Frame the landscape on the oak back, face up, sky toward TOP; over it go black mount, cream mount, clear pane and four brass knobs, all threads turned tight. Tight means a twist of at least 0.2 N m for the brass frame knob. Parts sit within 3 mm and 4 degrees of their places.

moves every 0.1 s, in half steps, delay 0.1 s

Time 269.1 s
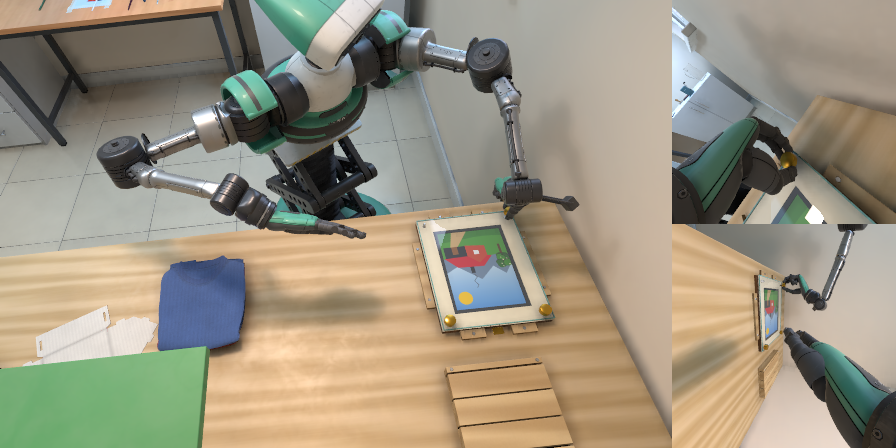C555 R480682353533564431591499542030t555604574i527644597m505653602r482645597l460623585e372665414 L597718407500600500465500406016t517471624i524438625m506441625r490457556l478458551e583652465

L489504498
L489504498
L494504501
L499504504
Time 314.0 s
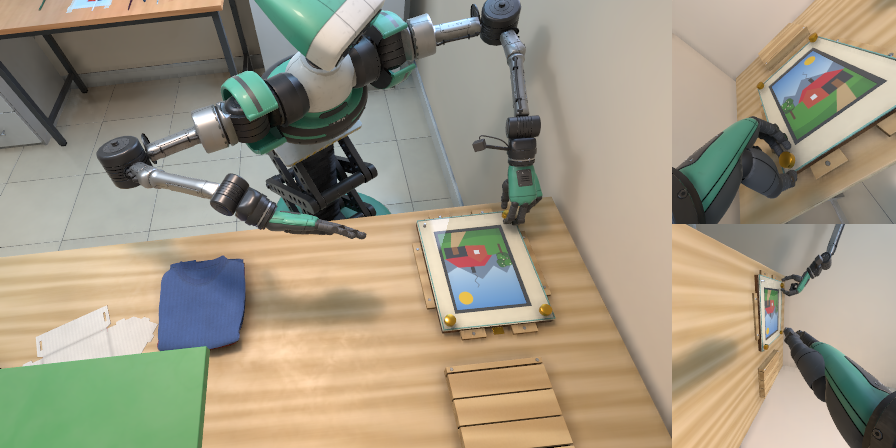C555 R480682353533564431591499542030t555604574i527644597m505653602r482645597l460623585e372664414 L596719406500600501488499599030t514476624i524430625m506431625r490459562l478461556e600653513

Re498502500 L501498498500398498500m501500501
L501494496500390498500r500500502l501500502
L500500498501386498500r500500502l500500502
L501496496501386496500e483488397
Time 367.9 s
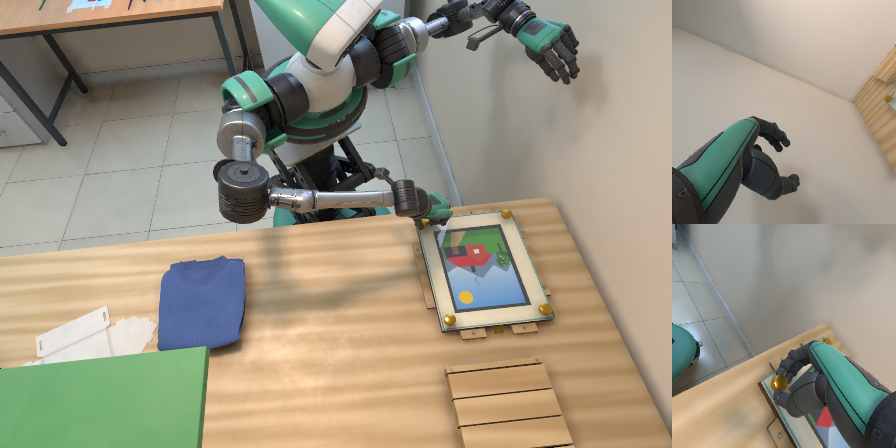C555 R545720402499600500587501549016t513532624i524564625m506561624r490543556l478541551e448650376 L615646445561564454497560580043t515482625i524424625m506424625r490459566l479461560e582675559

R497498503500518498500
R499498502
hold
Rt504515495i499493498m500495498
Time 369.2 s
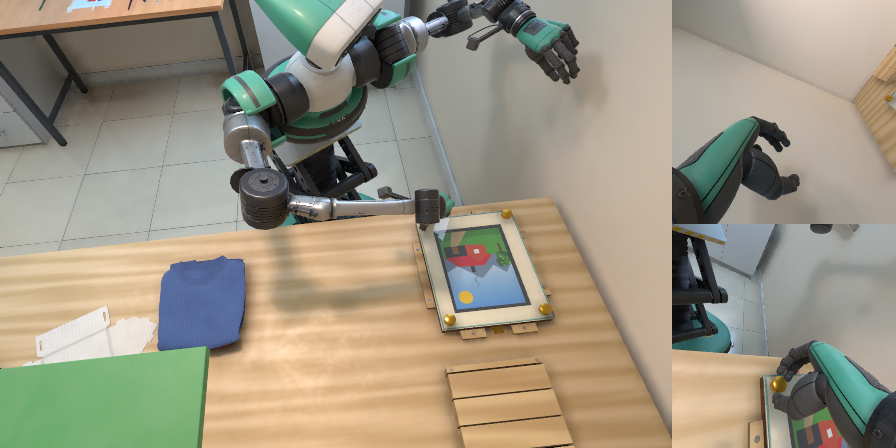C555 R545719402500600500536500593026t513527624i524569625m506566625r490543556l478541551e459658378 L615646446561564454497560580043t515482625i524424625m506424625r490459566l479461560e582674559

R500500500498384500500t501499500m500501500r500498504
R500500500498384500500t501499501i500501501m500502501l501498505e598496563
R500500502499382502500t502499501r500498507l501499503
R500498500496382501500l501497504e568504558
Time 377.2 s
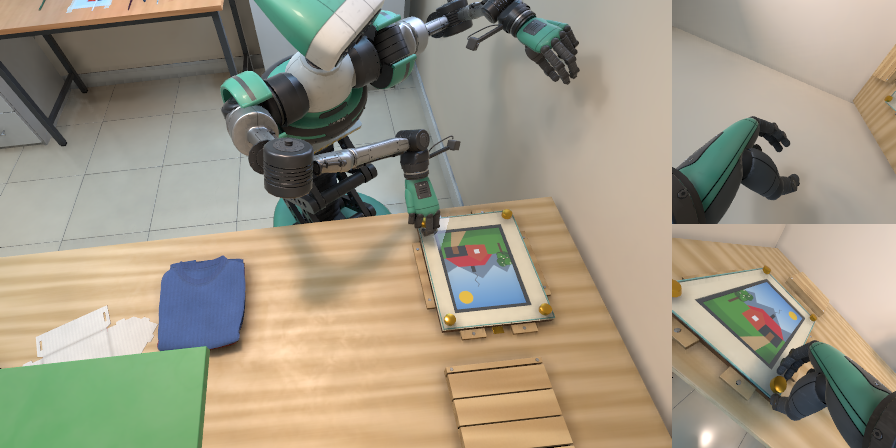C555 R545720402500600500525500403029t515524625i523568625m506569625r490540566l479539560e469644385 L615646445561564454497560580043t515482625i524424625m506424625r490459566l479461560e582674559

hold
Rt500506500i500497500m500495500
R500500498500502500500
Rt500506500i500497500m500495500
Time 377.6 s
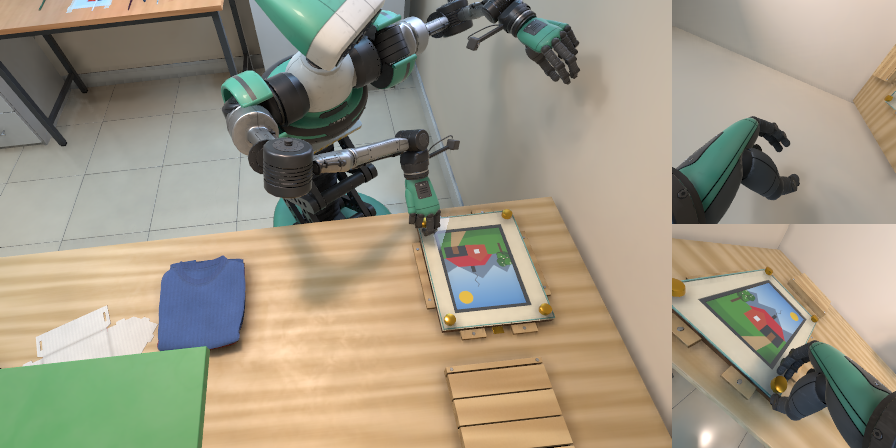C555 R545720402500600500526500403028t515525625i523568625m506568625r490540566l479539560e469644385 L615646446561564454497560580043t515482625i524424625m506424625r490459566l479461560e582674559

R500500500500510500500t500500499i500497500m500495500
R502500500500548500500t500500499i500497500m500495500
R502500500500588500500i500496500m500495500
R503498503500608500500i500496500m500495500
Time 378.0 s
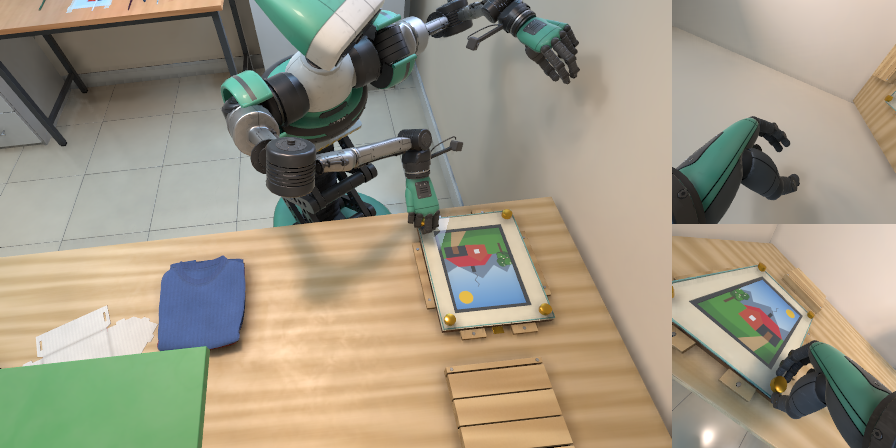C555 R545720402500600500511500401022t515526625i523564625m506562625r490540566l479539560e472645386 L615646446561564454497560580043t515482625i524424625m506424625r490459566l479461560e582674559

R501496504498614500500i500496500m500501500e564528542
R501496504498616500500i500498500e554548534
R501498504500616500500t501509498i500498499m500494497r500500499l500500499
R500500502500616500500t502517495i499493497m500488495r500500497l500500497e536526530
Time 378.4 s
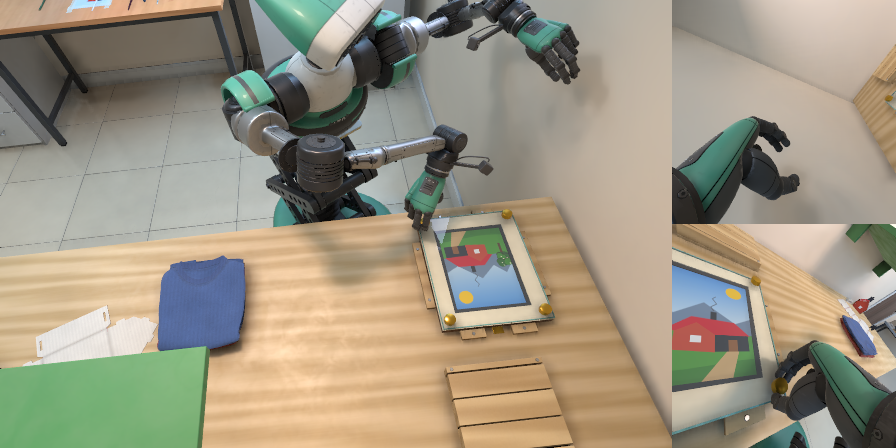C555 R545719402500600500436500423021t515526624i524561626m506563626r490540566l479539560e485652394 L615646445561564454497560580043t515482625i524424625m506424625r490459566l479461560e582674559

R502500501500614500500t502523493i498490496m499485494e530504530
R502498501500614500500r500500497l501500497
R502498501500614498500t502520494r500500497l501501497
R502498501500614498500i498490497e487536479
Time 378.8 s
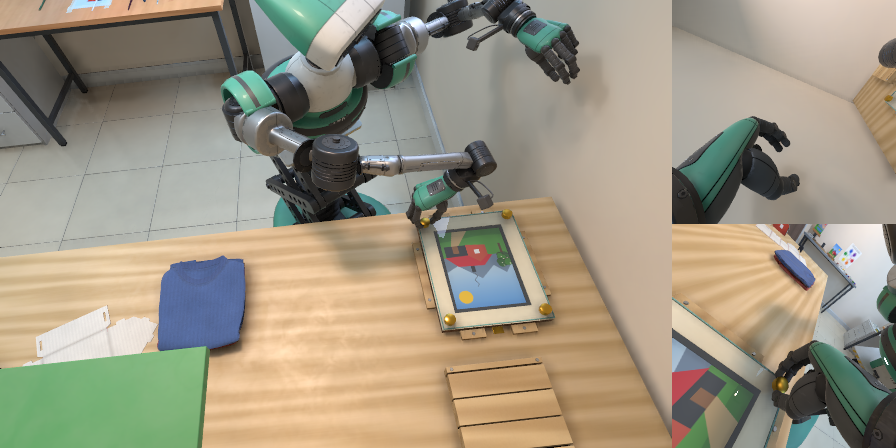C555 R545720402499600500400499496017t515530624i524561625m506562626r490540563l479539557e491657398 L615646446561564454497560580043t515482625i524424625m506424625r490459566l479461560e582674559

R502498501500616498500t501519494r500500497l500500498
R502498500500616500500t500519494i498489496r499500497l500500498
R503498497500616498500e435502444
R503498497500616498500
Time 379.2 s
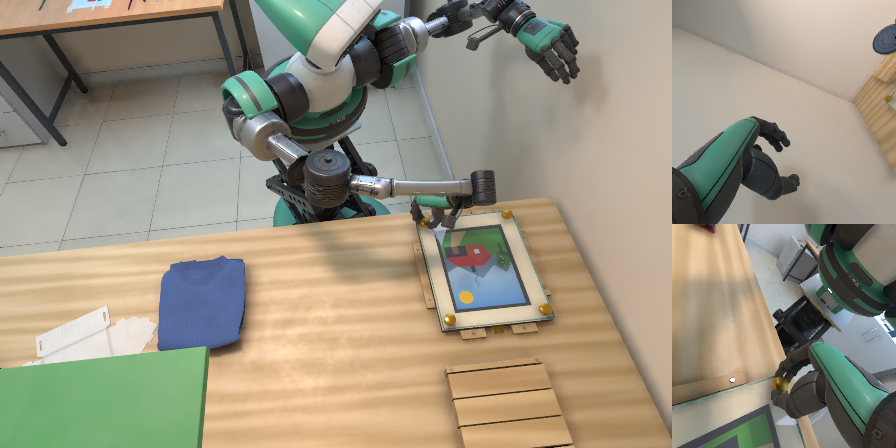C555 R545720402499600500430499572017t517530624i523562625m506562626r490540559l479540554e485663392 L615646445561564454497560580043t515482625i524424625m506424625r490459566l479461560e582674559

R501498498500616498500t498519494r500501498l500501498
R501498498500616498500
R501498498497616497500
R501498496497616497500
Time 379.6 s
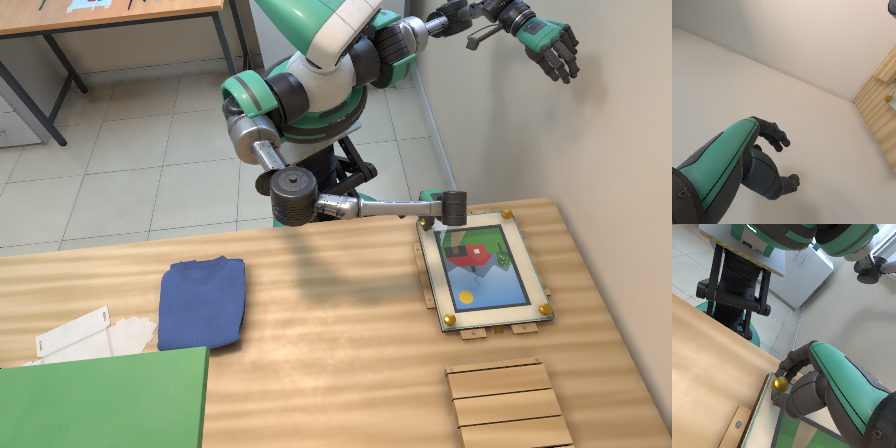C555 R545720402498600500496500600017t517530624i523561625m506561626r490541557l479540552e467662380 L615646446561564454497560580043t515482625i524424625m506424625r490459566l479461560e582674559

R499500496499614496500t498520493r500502499l500501500e404450478
R499500496499606496500
R499500496498596499500e458400512
R499500496500574498500
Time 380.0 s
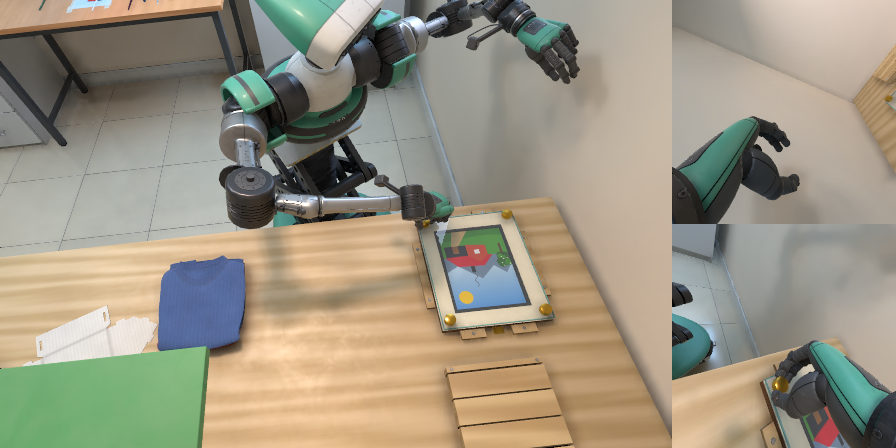C555 R545720402499600500577501564017t516529624i523561625m505561626r490542556l478541551e449653376 L615646446561564454497560580043t515482625i524424625m506424625r490459566l479461560e582674559

R497500497500538498500
Rt498521493i499491497
R498500499498500499500
hold
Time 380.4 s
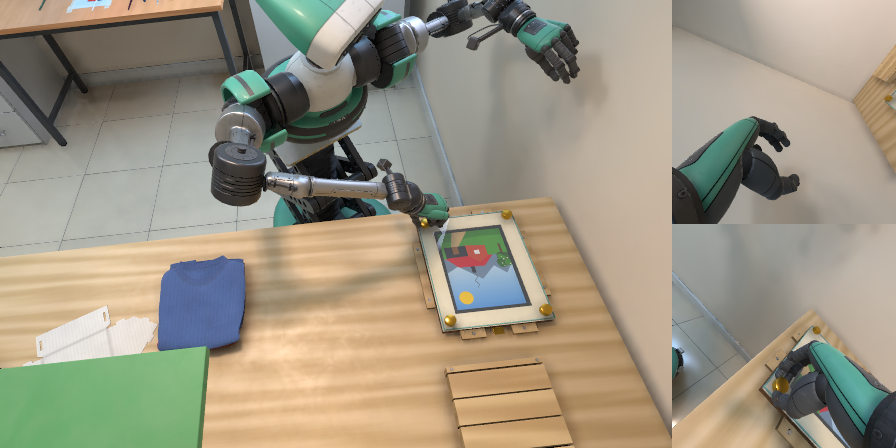C555 R545720402499600501594500535017t515529624i523560625m505561626r490543556l478542551e447641379 L615646446561564454497560580043t515482625i524424625m506424625r490459566l479461560e582674559

hold
Rt499511497i499495499m500492497
R500500498498492500500t500501500i500499500m500499500
R500500498498462500500t500499500i500501500m500501500
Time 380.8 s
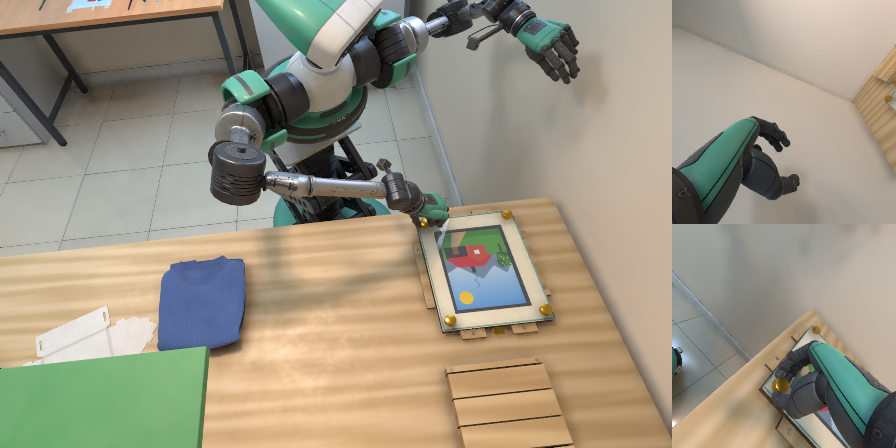C555 R545720402500600501594500535017t515529624i524560625m505561626r490543556l478542551e447640379 L615646446561564454497560580043t515482625i524424625m506424625r490459566l479461560e582674559

R499498496500430500500t500499500i500502500m500502500
R499498496500408500500t499499500i500502500m500502500
R500496500500394500500t499498500i500502500m500503500
R501496504502386500500t500497500i500502499m500504500
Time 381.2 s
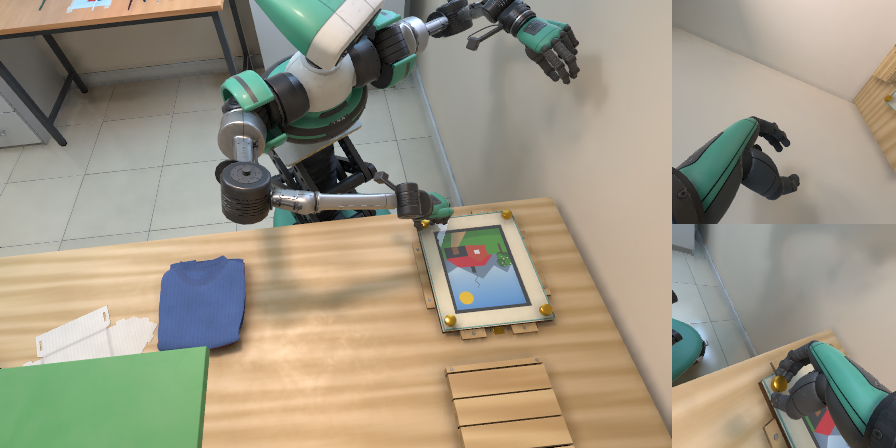C555 R545719401499600500571501570022t515527624i524565626m506563626r490543556l478542551e450653376 L615646445561564454497560580043t515482625i524424625m506424625r490459566l479461560e582674559

R500496502502384500500t500498500i499501499
R500500502500382500500
R500500502500382500500i500501500m500503499r500500503l501498502
R500500502498384500500i500501501r500499504l501498503
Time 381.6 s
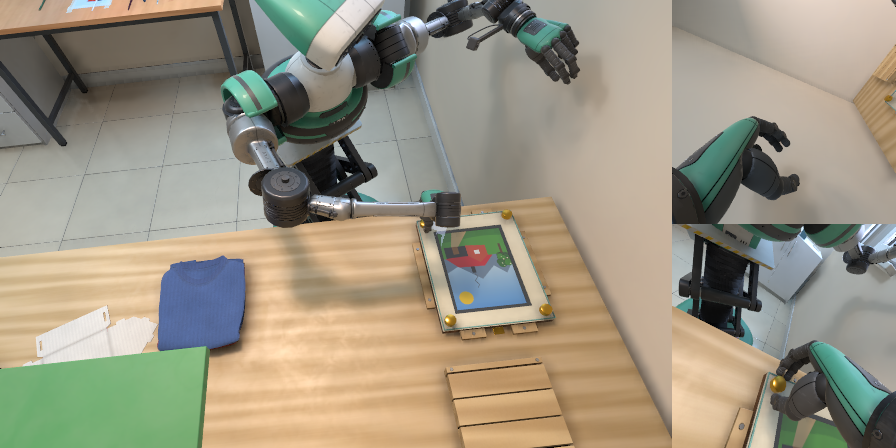C555 R546719402500600500496500600027t515525624i524566625m506567626r490543556l478542551e469661381 L615646445561564454497560580043t515482625i524424625m506424625r490459566l479461560e582674559

R500500502498384500500i500502501r500497505l500498505
R500498500498384500500m501500500r500498506l500499504
R500498500496384501500i500501500r500500504
R498498500496382501500r500501503l501500502e535464541
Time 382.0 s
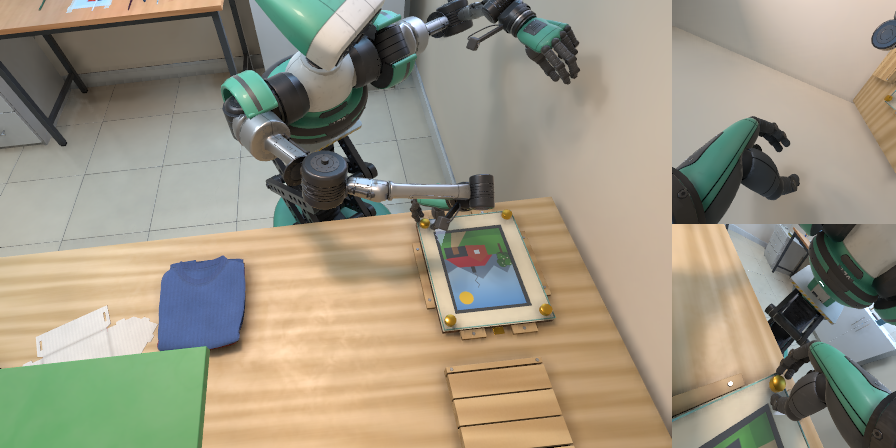C555 R546719402500600502423499564029t515524624i524568626m506569625r490540561l478539556e486662393 L615646446561564454497560580043t515482625i524424625m506424625r490459566l479461560e582674559

R498500499496382501500r500500502
R497500497498384500500l500500502
R498500499500384500500l500500502e486486487
R498500499500384500500r500500501e472504470
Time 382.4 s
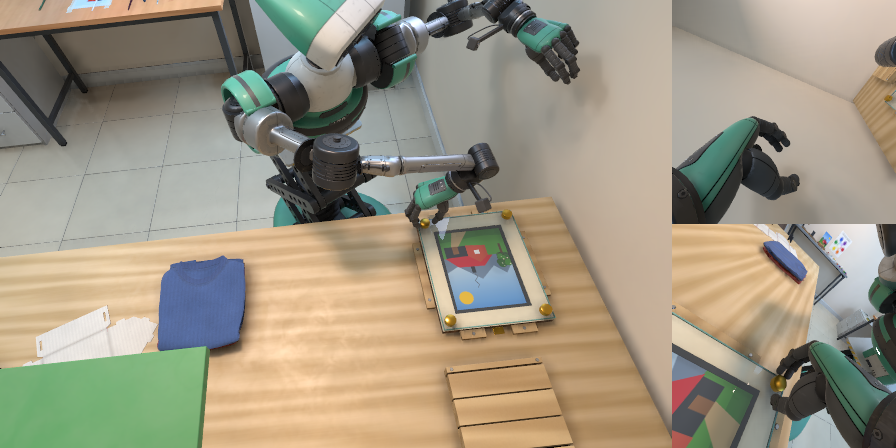C555 R546719402500600501401500485030t515524624i524569625m507569625r490541565l479539558e491655399 L615646446561564454497560580043t515482625i524424625m506424625r490459566l479461560e582674559

R498498500500384500500e466484469
R498498499500386500500e459446475
R498500499500386500500
R498504499500386500500
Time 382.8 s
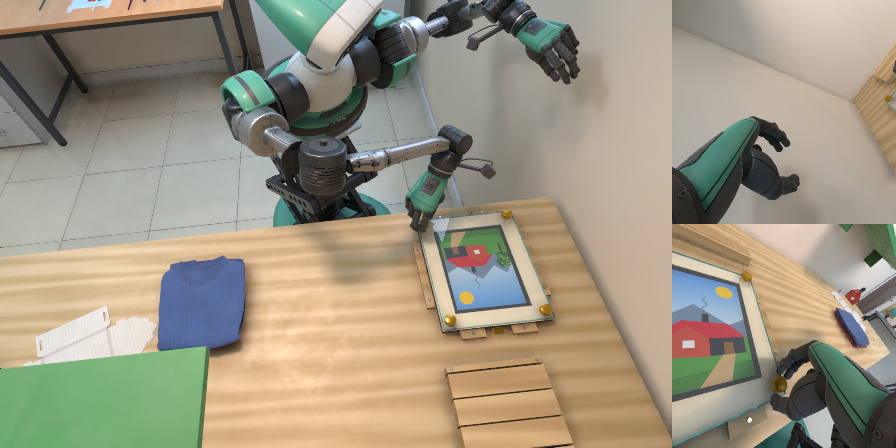C555 R545719402500600500445500416029t515524624i524569625m507569625r490541566l479539559e484651393 L615646445561564454497560580043t515482625i524424625m506424625r490459566l479461560e582674559

R498506499500384500500
R496504499500410500500e435490462
R496500501500454500500
hold
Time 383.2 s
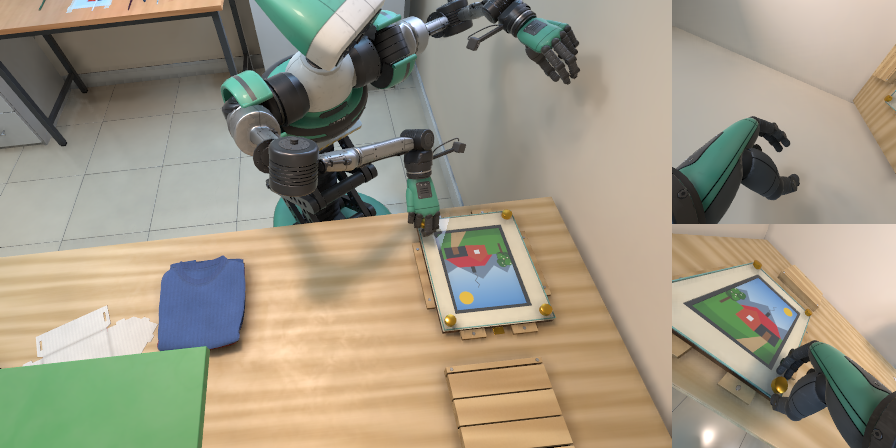C555 R545720402500600500520500402029t515524624i524569625m507569625r490541566l479539559e471645385 L615646445561564454497560580043t515482625i524424625m506424625r490459566l479461560e582674559

hold
hold
R500500500t500505500i500495500m500495500
R500500500502502500500
